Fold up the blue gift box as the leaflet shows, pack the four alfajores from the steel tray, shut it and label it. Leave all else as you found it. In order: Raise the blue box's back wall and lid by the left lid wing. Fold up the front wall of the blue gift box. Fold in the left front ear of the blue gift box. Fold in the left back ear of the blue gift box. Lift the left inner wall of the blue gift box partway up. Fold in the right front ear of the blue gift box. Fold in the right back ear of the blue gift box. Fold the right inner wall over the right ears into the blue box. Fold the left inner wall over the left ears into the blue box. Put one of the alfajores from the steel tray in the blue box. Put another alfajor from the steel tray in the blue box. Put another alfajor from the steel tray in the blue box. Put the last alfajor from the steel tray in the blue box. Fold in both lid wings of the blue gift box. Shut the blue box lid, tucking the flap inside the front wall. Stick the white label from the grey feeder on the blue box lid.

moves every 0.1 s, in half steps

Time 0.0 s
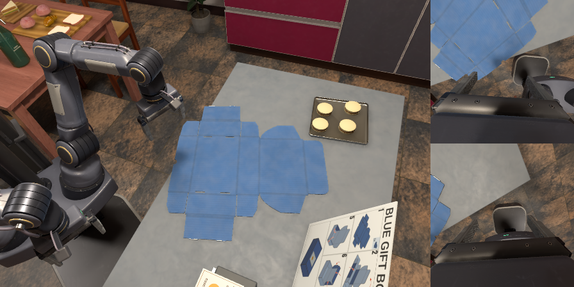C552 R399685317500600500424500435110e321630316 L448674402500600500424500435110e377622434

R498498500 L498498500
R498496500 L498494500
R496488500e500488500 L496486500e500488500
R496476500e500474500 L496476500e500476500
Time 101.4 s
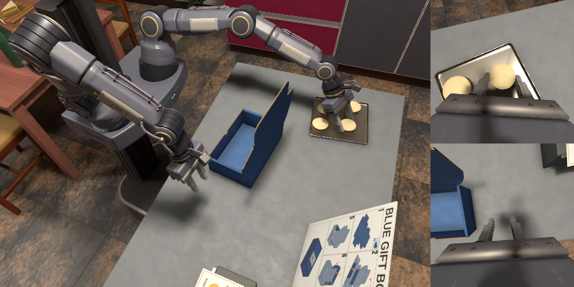C552 R473694362521597487448500415035e404584387 L600720430537584460428500431055e512644488

L484440509500498500500
L467442517500496500500
L445450530500494500500
L424460543502492500500
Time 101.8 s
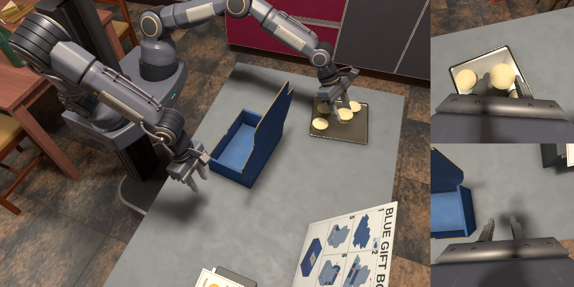C552 R473694362521597487448500415035e404584387 L593709434539584461430500429055e509625493

L412470548502490500500
L406478554500490502500
L402484554500490502500
L402486552500490502500
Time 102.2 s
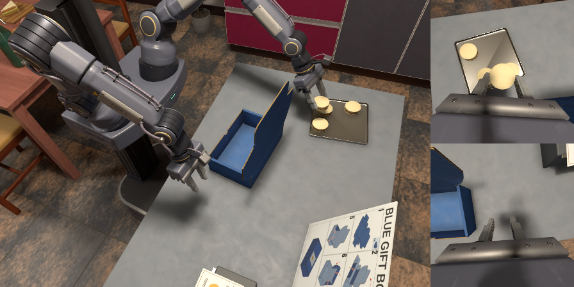C552 R473693362521597487448500415035e404584387 L574703445542584465435500424055e498604499

L398486548500488500500
L396486540500488500500
L393486520502488502500
L392486500502488502500
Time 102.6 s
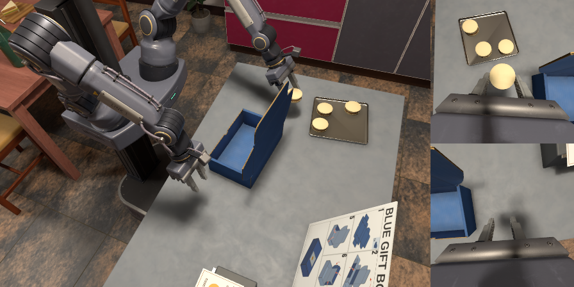C552 R473693362521597487448500415035e404584387 L551700453544584468442500418055e484590499

L393488476500490500500
L396490458500492500500
L415494434500494500500
L439500417
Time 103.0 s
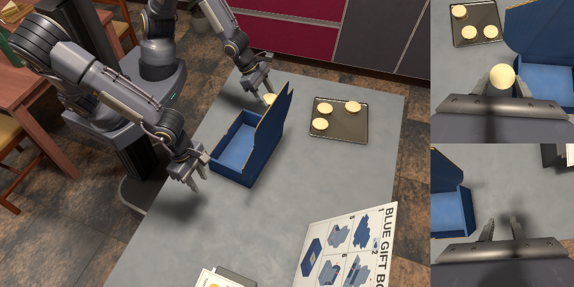C552 R473693362521597487448500415035e404584387 L530698444546584471448499415055e466584484

L452506404
L456508398
L456508396
L458510396
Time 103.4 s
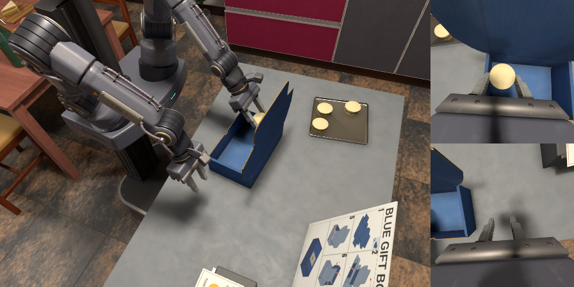C552 R473694362521597487448500415035e404584387 L520700422546584471448500415055e452589466

R498498502 L460518398
L462526402
L467544421
L474564441
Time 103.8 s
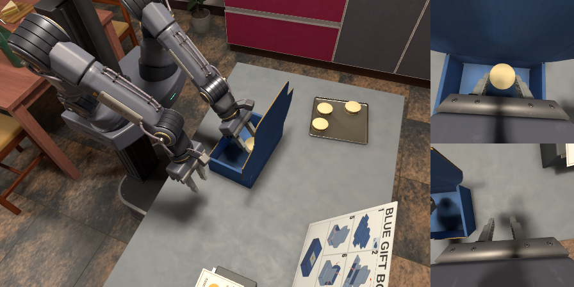C552 R472694362521597487448500415035e404584387 L513705403546584471448500415055e442601451

L485568467
L494556490
L498540502
L500528504
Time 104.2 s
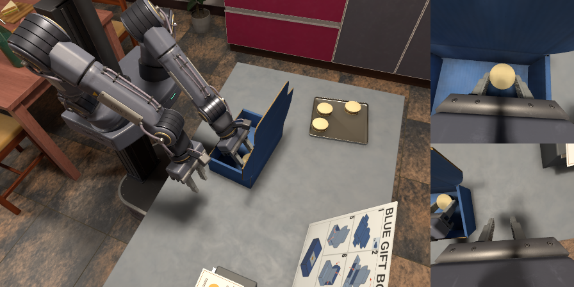C552 R473694362521597487448500415035e404584387 L511719396546584471448500415055e442611444

L500516504
hold
hold
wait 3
L502496502
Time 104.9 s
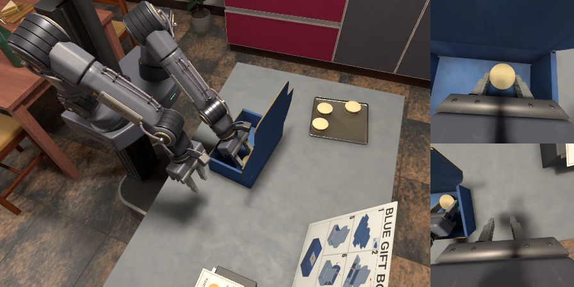C552 R472694362521597487448500415035e404584387 L511722396546584471448500415055e443612443

hold
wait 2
L500498504500500500515
hold
hold
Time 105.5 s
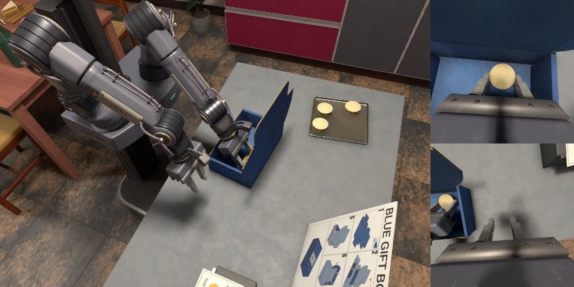C552 R472694362521597487448500415035e404584387 L511721397546584471448500415059e443612443

hold
hold
hold
L498490502
L498466502
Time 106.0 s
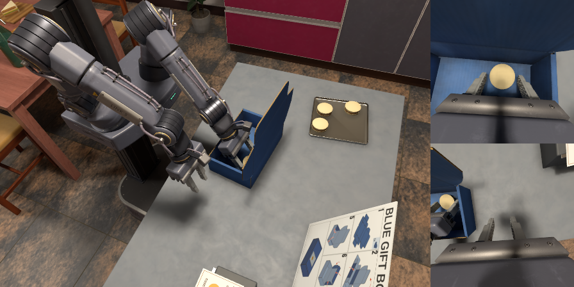C552 R472694362521597487448500415035e404584387 L511721397546584471448500415070e443611443

L502440508
L507418520
L514418539
L523442563
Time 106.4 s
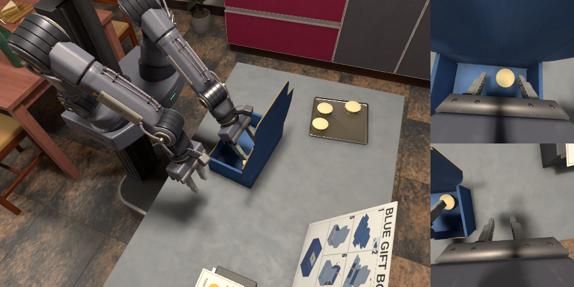C552 R472694362521597487448500415035e404584387 L513705401546584471448500415070e442600451

L531468585
L536482598
L536490602
L538492606
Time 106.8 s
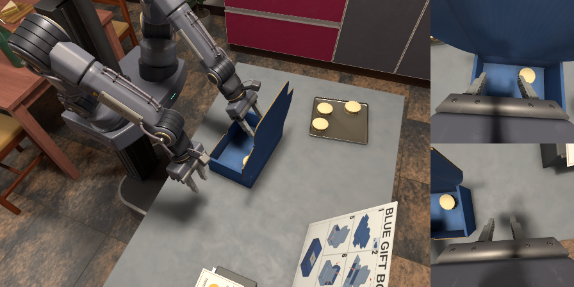C552 R473694362521597487448500415035e404584387 L520700421546584471448500415070e452590465

L540494606
L544496604
L552498598
L569498587
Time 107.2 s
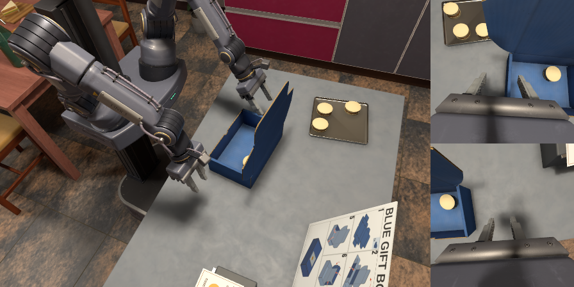C552 R472694362521597487448500415035e404584387 L530700443546584471448500415070e467585482

L585500568
L598500540
L605500520
L608500512
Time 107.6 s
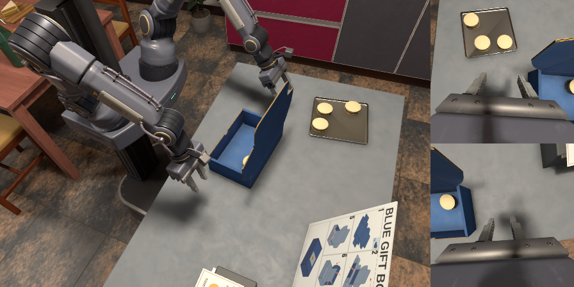C552 R473693362521597487448500415035e404584387 L548700452546584471448500415070e482589495

L610502510
L608502506
L610504500e558558500
L606506496
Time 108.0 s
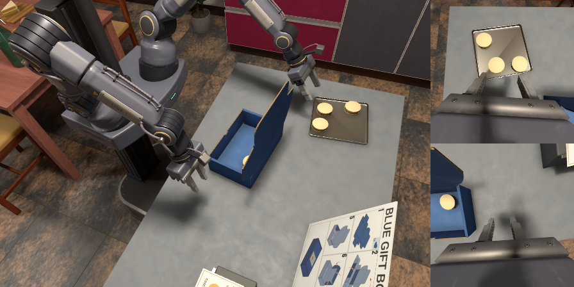C552 R473693362521597487448500415035e404584387 L575701454546584471448500415070e495600498

L608508492
L608512494
L604518494
L590528496
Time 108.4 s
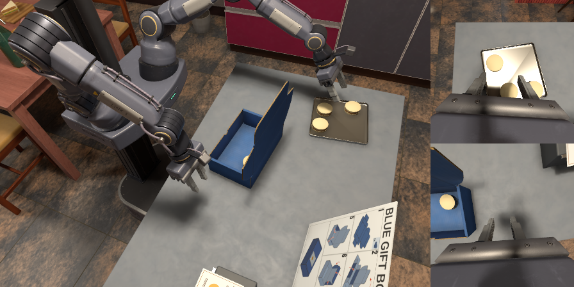C552 R473693362521597487448500415035e404584387 L599704453546584471448499415070e507619496

L570532497
L544528498
L522518497
L508506498
